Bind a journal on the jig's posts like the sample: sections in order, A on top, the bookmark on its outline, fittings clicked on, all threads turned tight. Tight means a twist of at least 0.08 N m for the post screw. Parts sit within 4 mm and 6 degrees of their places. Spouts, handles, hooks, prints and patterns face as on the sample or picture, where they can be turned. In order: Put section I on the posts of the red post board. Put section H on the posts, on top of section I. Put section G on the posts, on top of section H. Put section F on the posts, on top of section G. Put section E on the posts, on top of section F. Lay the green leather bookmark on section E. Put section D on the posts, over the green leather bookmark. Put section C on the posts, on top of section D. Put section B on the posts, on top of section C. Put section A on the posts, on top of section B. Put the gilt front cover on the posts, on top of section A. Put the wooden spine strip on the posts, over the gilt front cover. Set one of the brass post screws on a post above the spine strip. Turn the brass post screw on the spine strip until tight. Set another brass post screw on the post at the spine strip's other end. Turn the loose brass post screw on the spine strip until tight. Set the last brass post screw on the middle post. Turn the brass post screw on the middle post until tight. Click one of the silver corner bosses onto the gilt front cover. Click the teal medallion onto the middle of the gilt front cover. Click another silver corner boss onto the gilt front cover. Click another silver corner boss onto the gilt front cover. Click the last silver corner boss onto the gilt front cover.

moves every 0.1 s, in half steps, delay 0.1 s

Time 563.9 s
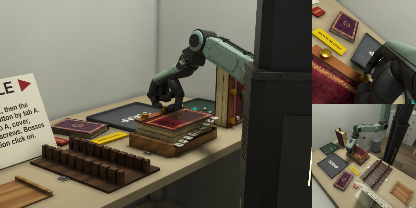C515 R509611650500600501416499554012t522534628i523578630m508552589r487548580e581566564

R499500502498438499500
R497500500498434499500
R497500500500428500500
R499500502500424500500
R499500502498434499500
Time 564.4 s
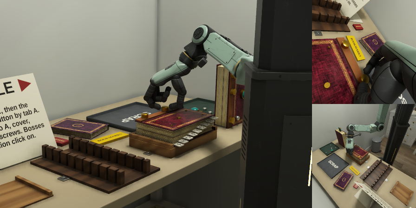C515 R508611650499600502400499492012t522534628i523578630m508552589r487548580e574565579

R498500499498450499500
R498500499498466499500
R500500500498478499500
R501500498498490499500
hold
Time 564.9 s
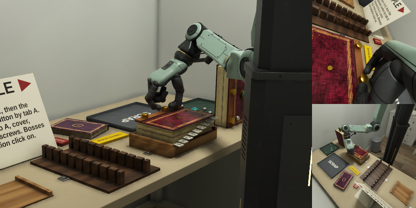C515 R508611649500600501407500463012t522534628i523578630m508552589r487548580e570563588

hold
Rt500501500i500499500
Rt500505500i500496500
hold
R500500500500504500500i500495500
R500498500500510500500t500498500i500500501
R500500500500518500500t501501499i501497499m500500499r500500499
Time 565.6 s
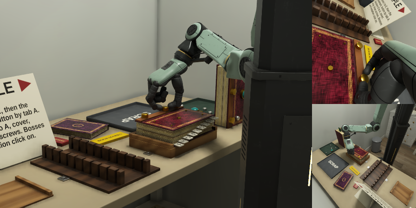C515 R508611649500600500407500464007t522537629i524575631m508552589r487548580e570564587

R500500500500530500500t501505497i501494496m500500496r500500496
R502500501500542500500t501508497i501492496
R502500501500558500500m500500496r500500496
R503500500502570501500t501508497i501493497m500500496r500500497
R503500500502572501500m500500496r500500497
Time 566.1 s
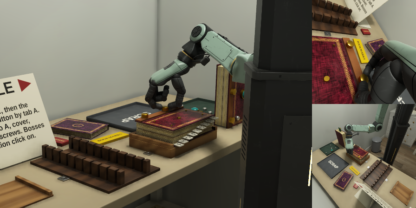C515 R508611650500600500400500498006t522538628i524573630m508552585r487548576e574565578

R503500500500570500500t501508497i501493497m500500496r500500497
R501500498500564500500m500500496r500501497
R501502498503558500500
R501502498503556500500m500500497r500501497
R501502498500554500500
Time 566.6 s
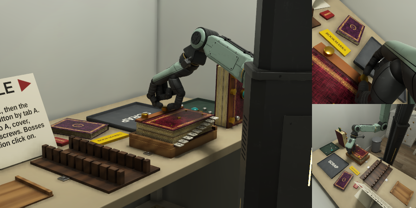C515 R509611650500600500422500562005t522538628i524573630m508552579r487549571e583566563

R501502498500552500500m500501498r500501498
R501502498501554498500
R501502498501554498500m500502499r500502499
R501504498500554500500
R500504497500556500500
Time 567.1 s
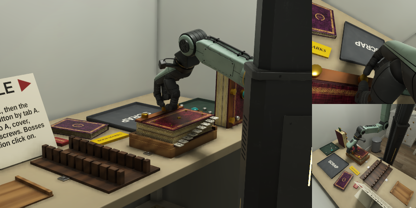C515 R509611649500600501463500593006t522538628i524573630m508554576r487551568e584566562

R500504497500560500500
R500504497498562499500
R500502497498558499500
R498502499498550499500
R500504500498538499500
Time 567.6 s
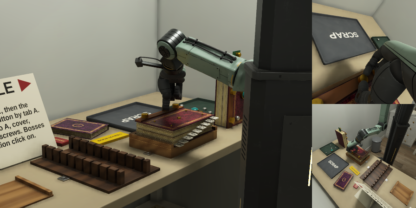C515 R509611649500600501517499599006t522538628i524573630m508554576r487552568e577566568

R500504500498524499500
R500502500498512499500
hold
hold
Rt501505498i501496498
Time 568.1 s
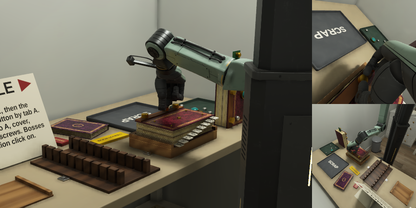C515 R510611649500600501532499595006t522538628i524572630m508554576r487552568e574566570

Rt500501500i500499500
Rt500499500i500501500
hold
Rt500499500i500501500
Rt500498500i500501500
R500502500t500497500i499503500
Rt500497500
hold
R500500500500496500500t501500500i500501500m500499505r500498505
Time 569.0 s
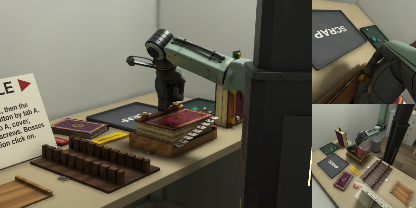C515 R510611649500600500532500595013t522534628i524577630m508554576r487552568e574566570

R500500500500488500500i500501501m500499507r500499506
R500500500500476500500t500501501m500500507r500499506
R502500501500462500500m499500507r500499506
R502500501500448500500m499499506r500498505
R500500503502440501500m500499505r500499504
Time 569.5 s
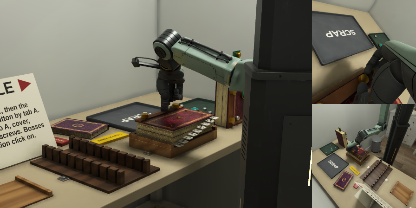C515 R509612649501600500509500600012t522534629i524578631m508553586r487549576e578566568

R499498502500440503500m500500502
R499498502499442502500m500500501r500500501
R499500502502442501500m500500501r500500501
R499500502502444501500
R500500500500446500500
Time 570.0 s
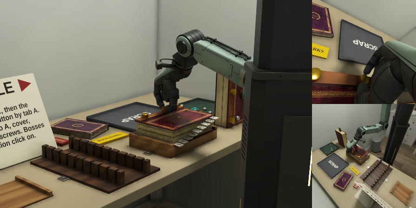C515 R509611649500600500450500586012t522534629i524578631m508552589r487549579e584566561

R500500500500446500500
R499500502500446500500
R499500502499446502500
R499500502499444502500
R499500502500440500500
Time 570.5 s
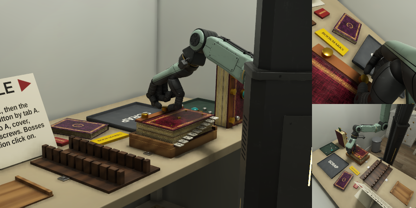C515 R509611649500600500416500554012t522534629i524578631m508552589r487549580e582566564

R499500502500436500500
R499500502498432499500
R497502500498426499500
R498500499500428500500
R498500499498440499500
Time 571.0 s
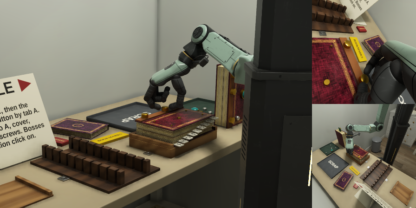C515 R508611649499600501401499486012t522534629i524578631m508552589r487549580e574565581

R500500500498458499500
R500500500498472499500
R500500500498484499500
hold
hold
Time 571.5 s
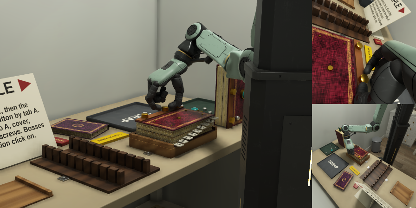C515 R508611649500600500407500463012t522534629i524578631m508552589r487549580e570563588

R500500500500500500500t500502500i500498500
Rt500505500i500495500
R500500500500502500500
R500500500500504500500t500499500i500495500
R500500500500510500500t500500499i500498499
R500500500500518500500t501504497i501496497m500500497r500500498
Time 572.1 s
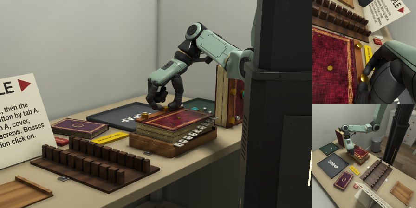C515 R508611649500600500406500465008t522536629i524574631m508552589r487549580e570563588

R503500500501530498500t501508496i501493496m500500496r500500496
R503500500501542498500t501509496
R503500500502558501500i501492497m500500496r500500496
R503500500502572501500m500500496r500500497
R503500500500572500500m500500496r500500497
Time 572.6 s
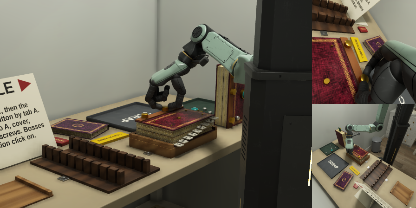C515 R508612650500600500400500505006t522538627i524573630m508553584r487549575e575565578

R503500500502568501500t502507498m500500496r500501497
R503500500502564501500m500500496r500501497
R501502498502560501500
R501502498501556498500t501507498m500500497r500501497
R501502498501554498500
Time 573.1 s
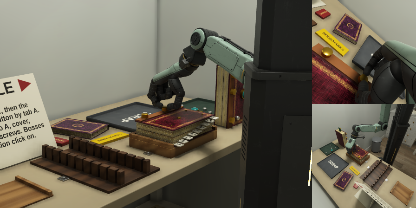C515 R509611650500600500422500562005t522538628i524573630m508553578r487550570e581566564

R500502497500554500500m500501498r500501498
R501504498502554501500
R501504498501554498500
R500502497501554498500
R500504497500556500500
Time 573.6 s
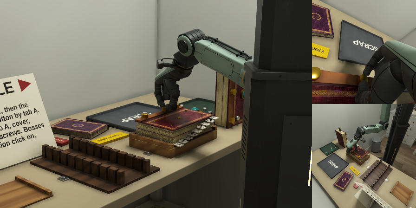C515 R509611649500600500463500593006t522538628i524573630m508554576r487551568e584566562

R500504497500560500500
R500504497498562499500
R500504497498558499500
R500504497500550497500
R498504499500538497500
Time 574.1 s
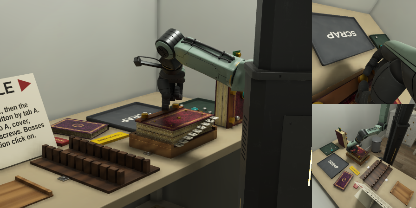C515 R510611649499600501517500599006t522538628i524573630m508554576r487551568e579566567

R498502499498526499500
R500502500498512499500
hold
hold
R498504499498500499500t501504499i501495498
Rt500501500i500499500
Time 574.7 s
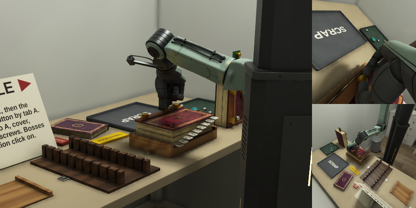C515 R510611649500600501533499595006t522538628i524572630m508554576r487551568e574566570

Rt500499500i500501500
hold
Rt500498500i500501500
Ri500501500
Rt500496501i499503500
Rt500496500
Rt501498500
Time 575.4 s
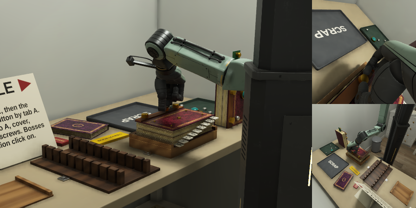C515 R509611649500600500533500595011t521535628i523576631m508554576r487551568e574566570

Rt501501500i500502500m500499505r500499504
Ri500501500m500498508r500498507
R502500501500496500500m500498509r500497508
R502500501500488500500m500500507r500499506
R500500500500476500500m500501505r500500505
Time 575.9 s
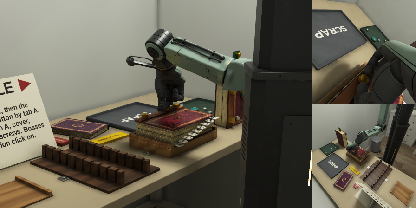C515 R509611649500600500531500595011t522534628i523578631m508552584r487549575e574566570

R502500501500462500500
R502500501500448500500m500500502
R500498500502438501500
R499498502502438501500m500500501
R500500503500442500500
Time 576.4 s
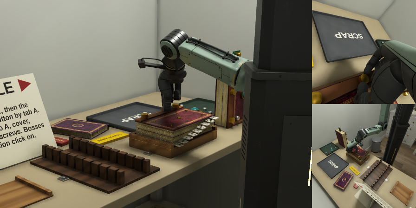C515 R509611649501600500486500599011t522535628i523578631m508552589r487549579e583566564

R499500502499444502500
R499500502500446503500
R499500502502446501500
R500500500500446500500
R500500500500444500500
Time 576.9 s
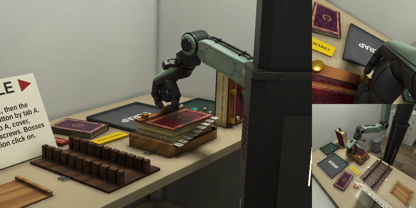C515 R509611649501600501441500581012t522535628i523578631m508552589r487549579e584566561

R499500502500444500500
R497500503500444500500
R499500502500440500500
R500500500500436500500
R499500502498432499500
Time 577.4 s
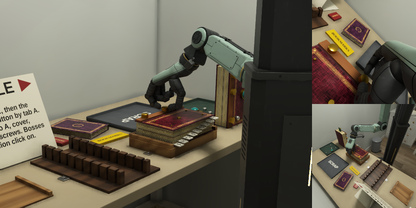C515 R509611650500600501408500539012t522535628i523578631m508552589r487549579e580566567

R497500500498426499500
R497500500498428499500
R498500499498440499500
R500500500498458499500
R500500500498472499500
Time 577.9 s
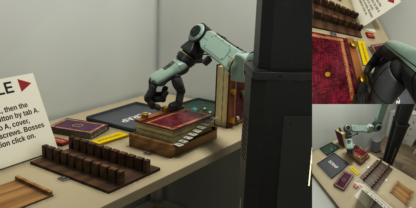C515 R508611650500600501403500476012t522535628i523578631m508552589r487549579e572564584

R500500500498484499500
hold
hold
Rt500501501i500498500
Rt500505501i500495500
R500500500500502500500i501495500
